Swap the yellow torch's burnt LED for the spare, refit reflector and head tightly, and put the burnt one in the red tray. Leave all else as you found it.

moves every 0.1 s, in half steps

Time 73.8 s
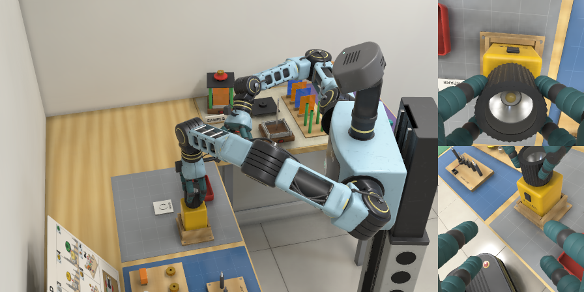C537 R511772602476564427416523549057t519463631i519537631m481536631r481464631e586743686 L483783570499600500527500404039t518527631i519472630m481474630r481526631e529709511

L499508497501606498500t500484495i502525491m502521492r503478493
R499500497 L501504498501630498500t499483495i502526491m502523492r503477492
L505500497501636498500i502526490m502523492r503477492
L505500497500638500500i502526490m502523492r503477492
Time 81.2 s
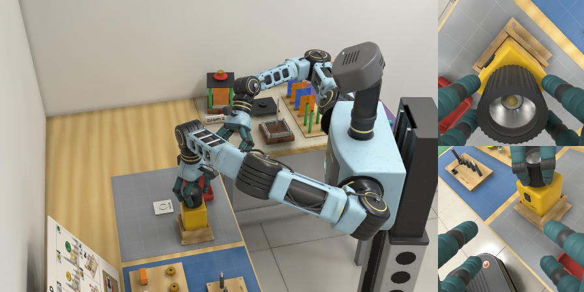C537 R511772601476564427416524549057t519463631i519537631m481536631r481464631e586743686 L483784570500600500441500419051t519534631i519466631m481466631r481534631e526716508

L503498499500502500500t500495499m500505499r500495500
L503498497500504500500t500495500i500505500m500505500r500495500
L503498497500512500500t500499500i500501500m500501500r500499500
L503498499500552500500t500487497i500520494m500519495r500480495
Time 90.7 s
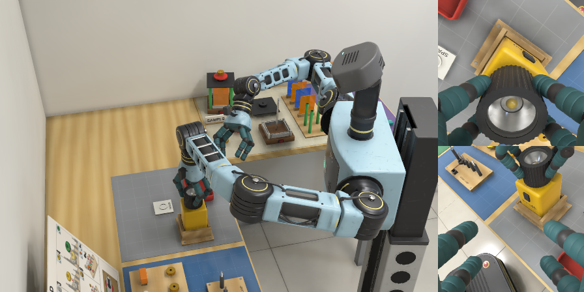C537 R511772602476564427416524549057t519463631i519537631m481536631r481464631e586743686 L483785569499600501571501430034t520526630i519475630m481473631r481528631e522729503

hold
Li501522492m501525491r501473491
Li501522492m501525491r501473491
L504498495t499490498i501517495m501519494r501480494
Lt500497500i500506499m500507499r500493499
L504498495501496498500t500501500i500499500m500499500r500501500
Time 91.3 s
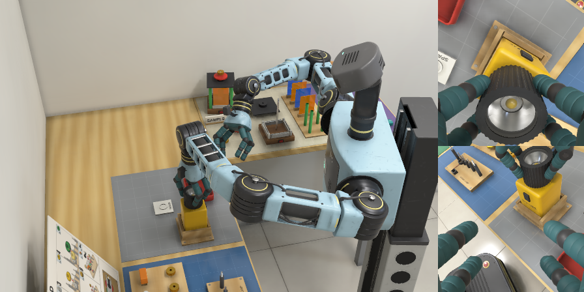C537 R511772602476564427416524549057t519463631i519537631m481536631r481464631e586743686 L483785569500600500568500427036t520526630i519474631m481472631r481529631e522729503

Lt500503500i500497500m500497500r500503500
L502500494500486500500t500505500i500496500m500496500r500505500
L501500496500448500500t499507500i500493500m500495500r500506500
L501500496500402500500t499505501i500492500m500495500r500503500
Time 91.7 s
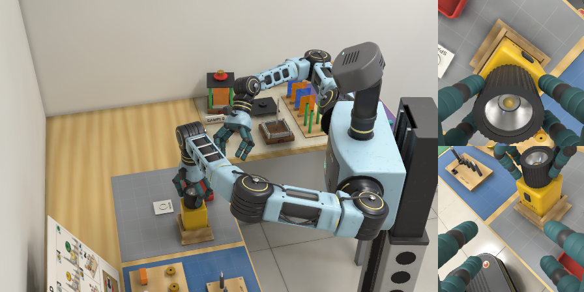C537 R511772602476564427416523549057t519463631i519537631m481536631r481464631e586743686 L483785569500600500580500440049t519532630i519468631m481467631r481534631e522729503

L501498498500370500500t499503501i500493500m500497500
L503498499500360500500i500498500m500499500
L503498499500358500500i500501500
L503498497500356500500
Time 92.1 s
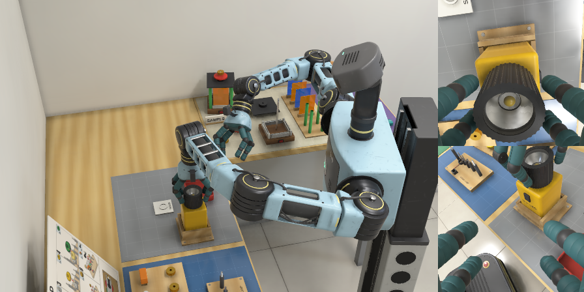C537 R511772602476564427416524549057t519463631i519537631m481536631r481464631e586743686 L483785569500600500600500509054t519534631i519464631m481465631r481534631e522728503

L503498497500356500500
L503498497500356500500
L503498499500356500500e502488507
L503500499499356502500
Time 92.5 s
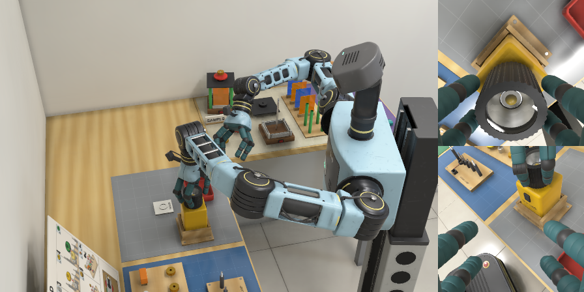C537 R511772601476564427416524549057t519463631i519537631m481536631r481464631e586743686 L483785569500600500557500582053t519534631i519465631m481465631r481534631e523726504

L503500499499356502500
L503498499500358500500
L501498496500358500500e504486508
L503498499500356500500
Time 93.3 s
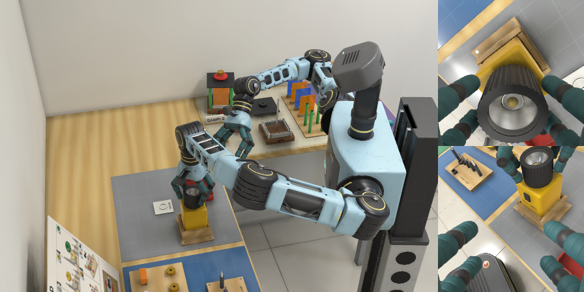C537 R511772602476564427416524549057t519463631i519537631m481536631r481464631e586743686 L483785569500600500405500531053t519534631i519465631m481465631r481534631e524721505

L503498497500358500500e507480511
L501500498500366500500
L501498498500406500500
L503498499500450500500
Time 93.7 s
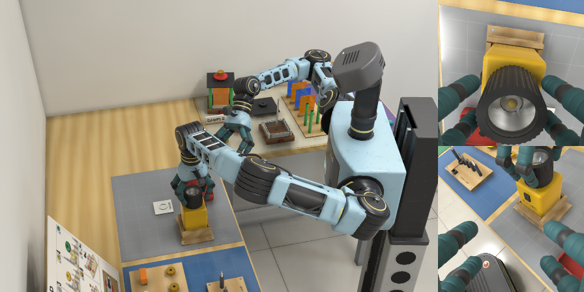C537 R511772602476564427416524549057t519463631i519537631m481536631r481464631e586743686 L483785569500600500408500461053t519534631i519465631m481465631r481534631e525718506

hold
hold
hold
L503500499500502500500t500495500i500505500m500505500r500495500
L503500499500504500500
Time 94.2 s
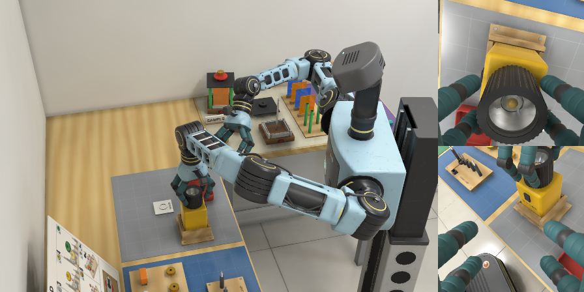C537 R511772602476564427416524549057t519463631i519537631m481536631r481464631e586743686 L483785569500600500409500458051t519533631i519466631m481466631r481534631e525717506

Lt500495500i500505500m500505500r500495500
L501498496500512500500t500495500i500505500m500505500r500495500
L503498497500546500500t500499500i500505500m500505500r500501500
L503498497500588500500t500494498i500509498m500510498r500490498
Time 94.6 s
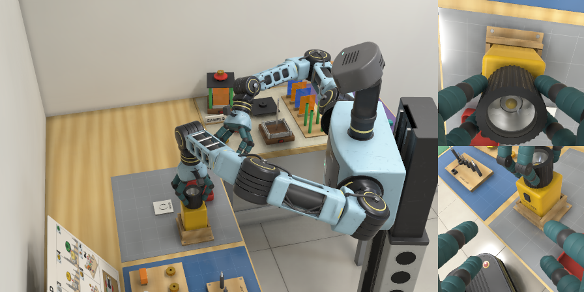C537 R511772602476564427416524549057t519463631i519537631m481536631r481464631e586743686 L483785569500600500404500473040t519529631i519473631m481471631r481531631e525718506

L503498499500616500500t500482494i500526491m500528490r500470490
L503498499500628500500t500471488i500539481m500540480r500456479
L503498499502630501500t500474490i500536483m500538482r500459481
L504498499502630501500t499478492i500532485m500535484r500464484
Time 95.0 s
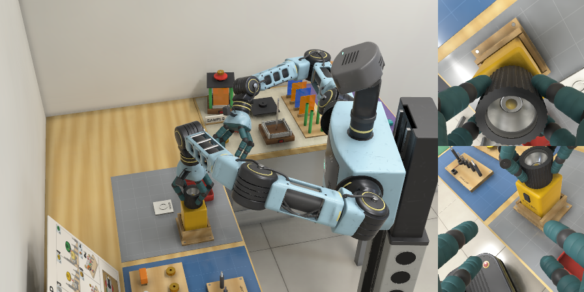C537 R511772601476564427416524549057t519463631i519537631m481536631r481464631e586743686 L482785569500600500412500547033t520525630i519476630m481473631r481528631e524721505

L505498497500630500500t499482494i500529488m500531487r500468487
L505498497500630500500t499484495i500526490m500529489r500471489
L503498497500630500500t499485496i500524491m500527490r500472490
L503498497502630501500i500523492m500526491r500473491e496510499
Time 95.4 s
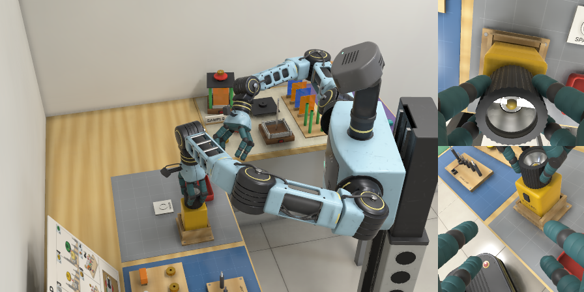C537 R511772602476564427416524549057t519463631i519537631m481536631r481464631e586743686 L482785569500600500472501596034t520525630i519475630m481473631r481528631e523724504

L503498497502630501500t499486496i500522492m500525491r500474491
L505498497500630500500
L505498497500630500500i500521493m500524492r500475492
L505498497500632500500r501474491
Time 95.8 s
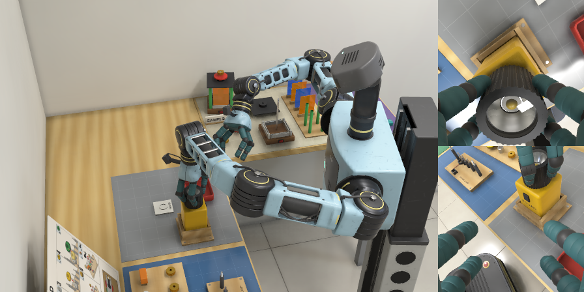C537 R511772602476564427416524549057t519463631i519537631m481536631r481464631e586743686 L482785569500600500548500588034t520525630i519475630m481473631r481528631e523725504

L506498495501632498500t499486496
L506498495501630498500i501521493m501524492
L504498495501630498500
L504500495500624500500
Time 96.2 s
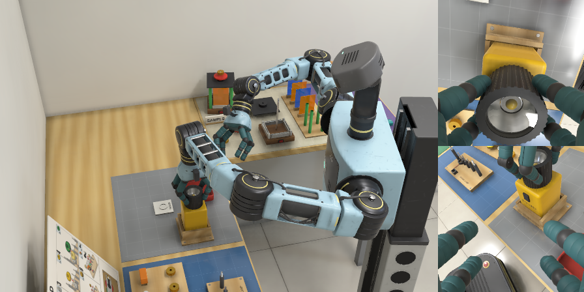C537 R511772602476564427416524549057t519463631i519537631m481536631r481464631e586743686 L482785569500600500596500527034t520525630i519475630m481473631r481528631e522728503

L504500495500598500500
L506498495501566498500t498487497i501521493m501524492r501475492
L506498495501544498500
L504498495500534500500
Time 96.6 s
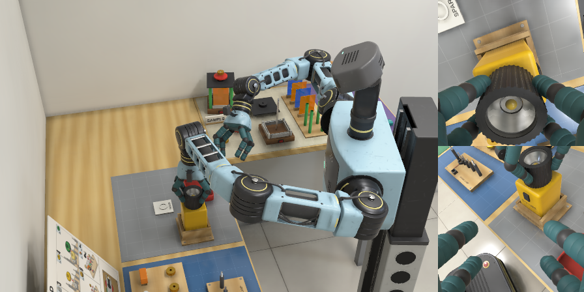C537 R511772602476564427416524549057t519463631i519537631m481536631r481464631e586743686 L482785569500600501599500485035t519526630i519475630m481473631r481528631e522729503

L504498495500532500500i501520493m501523492r501476492
L504498495498532499500
L503498497498532499500e501496509
L503498497498532499500
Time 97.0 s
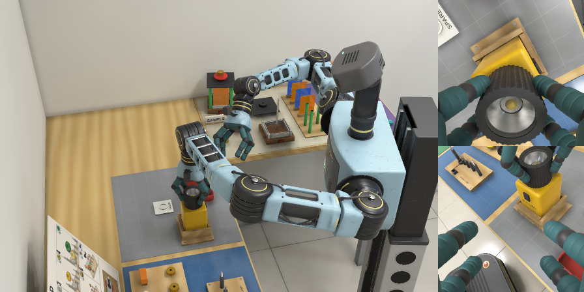C537 R511772602476564427416524549057t519463631i519537631m481536631r481464631e586743686 L483786569500600500594500467035t519526630i519475630m481473631r481528631e522729503

L503498497500532500500t499488497i501520494m501523493r501477493
L504498495500532500500i501520494m501522493r501477493
L504498495500526500500i501520494m501522493r501477493
L503498497498520499500i501520494m501522493r501477493
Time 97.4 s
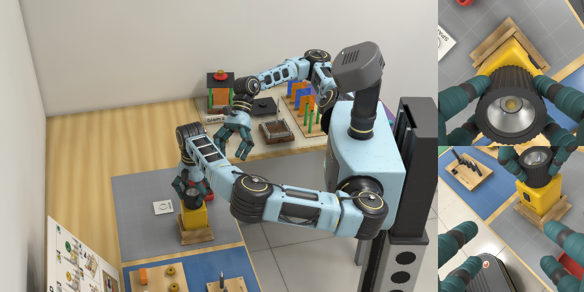C537 R511772602476564427416524549057t519463631i519537631m481536631r481464631e586743686 L483786569500600501587501451035t519526630i519475630m481473631r481528631e522729503

L503498497498514499500i501520494m501522493r501477493
L503498497500512500500i501520494m501522493r501477493
L504498495500512500500i501520494m501522493r501477493
L504498495500512500500i501519494m501522493r501477493
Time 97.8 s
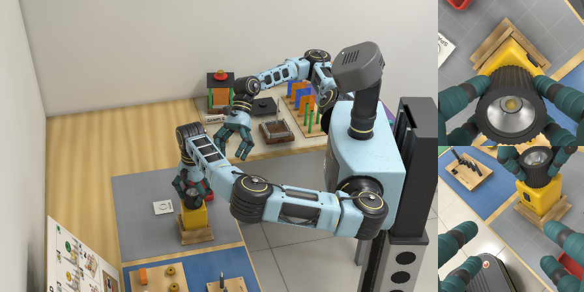C537 R511772602476564427416524549057t519463631i519537631m481536631r481464631e586743686 L483786569500600501583501445035t519526630i519475630m481473631r481528631e522729503

L503498497498512499500i501520494m501522493r501477493
L503498497498512499500i501520494m501522493r501477493
L503498497498512499500i501519494m501522493r501478493
L503498497500500500500t499489497i501519494m501521493r501478493
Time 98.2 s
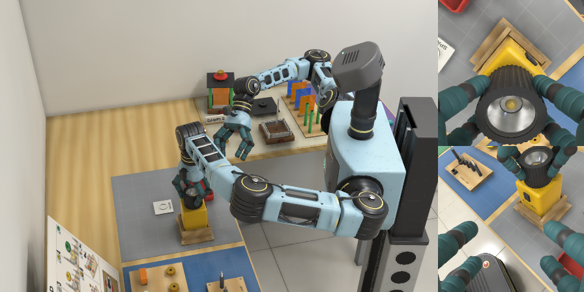C537 R511772602476564427416524549057t519463631i519537631m481536631r481464631e586743686 L482786569500600500580500440035t519525630i519474630m481473631r481528631e522729503

Li501519494m501521493r501478493
Li501519494m501521493r501478493
Li501519494m501521493r501478493
Li502519494m502521493r502478493
Lt499490498i501518495m501519494r501480494
Lt499496499i501508498m501509498r501491498
L503498497500500500500t500501500i500499500m500499500r500501500
L503498497500498500500t500503500i500497500m500497500r500503500
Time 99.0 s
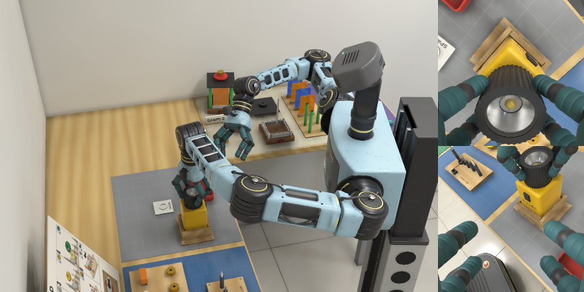C537 R511772602476564427416524549057t519463631i519537631m481536631r481464631e586743686 L482785569500600500582500443038t519527630i519472631m481471631r481529631e522729503

Lt500504500i500496500m500496500r500504500
L503482497500498500500t500514500i500488500m500488500r500513500
L501462496t499515500i500483500m500484499r500513500
L498440493502494507500t499511500i500486500m500488500
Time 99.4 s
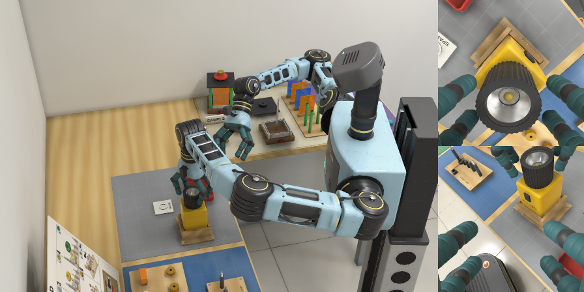C537 R511772601476564427416523549057t519463631i519537631m481536631r481464631e586743686 L482782569500600500583500444065t519541631i519459631m481458631r481540631e522728503

L494428487507488519500i500494500m500495500r500505500
L487428475511480531500
L481436462518474543500
L477450455522468549500
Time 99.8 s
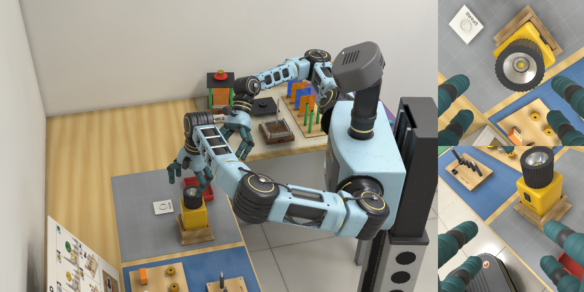C537 R511772602476564427416524548057t519463631i519537631m481536631r481464631e586743686 L479770565479598506587521455071t518543631i519456631m481456631r481543631e524721495

L473460452526468550500
L472468451528468549500
L468474448533470548500
L466478443535470549500
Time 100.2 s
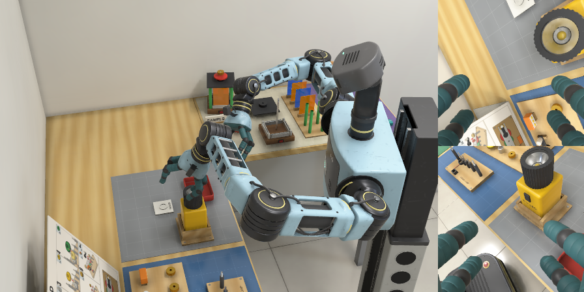C537 R511772602476564427416524548057t519463631i519537631m481536631r481464631e586743686 L474765558452587514583550476071t518543631i519456631m481456631r481543631e528718479

L462480440537472548500
L458482434536476545500
L453482429535480541500
L456486434526486531500
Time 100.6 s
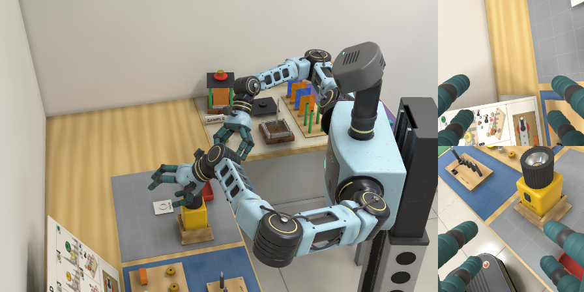C537 R511772601476564427416524549057t519463631i519537631m481536631r481464631e586743686 L464761545426563523566575504071t518543631i519456631m481456631r481543631e534722464

L463488444517490520500
L476492463
L489496482503498503500
hold
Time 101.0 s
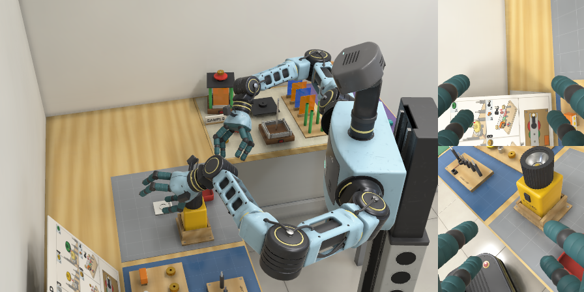C537 R511772601476564427416524549057t519463631i519537631m481536631r481464631e586743686 L460759539422558523561579510071t518543631i519456631m481456631r481543631e537725458

hold
hold
L503498499
hold
L502498501
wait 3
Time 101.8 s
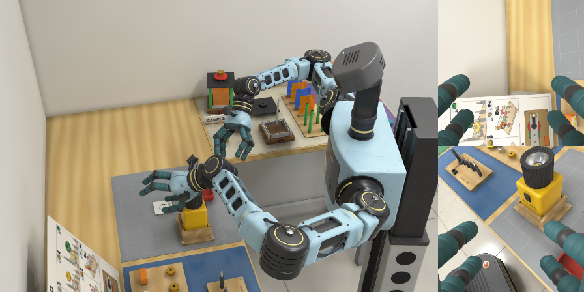C537 R511772601476564427416523549057t519463631i519537631m481536631r481464631e586743686 L460759540422558523561579510071t518543631i519456631m481456631r481543631e537725458

hold
hold
hold
hold
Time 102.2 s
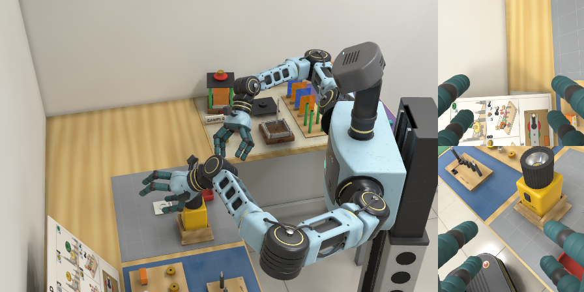C537 R511772601476564427416523549057t519463631i519537631m481536631r481464631e586743686 L460759540422558523561579510071t518543631i519456631m481456631r481543631e537725458

hold
hold
hold
hold
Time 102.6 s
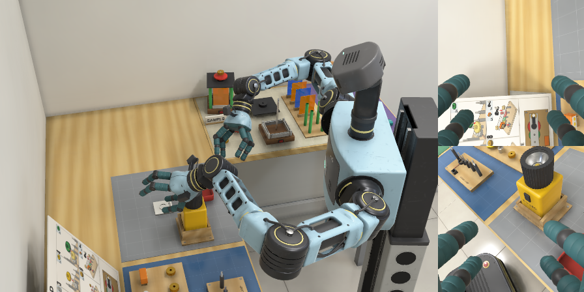C537 R511772601476564427416523549057t519463631i519537631m481536631r481464631e586743686 L460759540422558523561579510071t518543631i519456631m481456631r481543631e537725458

done
